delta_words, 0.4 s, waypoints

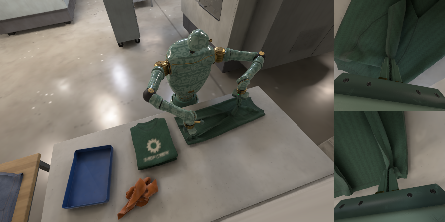R 95 1022 544, 5 99 -14, 35 -15 -93, 2. L 512 1016 820, 6 98 -19, -75 17 64, 4. Base. Camera 1853, -6 79 61, 100 7 0

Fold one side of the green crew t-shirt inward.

R right 0 close 2 L left 8 away 16 tipaway 2 cw 1 tipleft 1 close 3 B500500500
